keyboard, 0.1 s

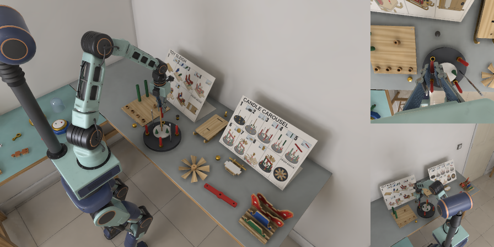R -127 1004 1061, 0 100 0, 88 0 -48, 13. Base. Camera 1148, 0 73 69, 100 0 0

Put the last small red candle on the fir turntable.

> f8 s1 x4
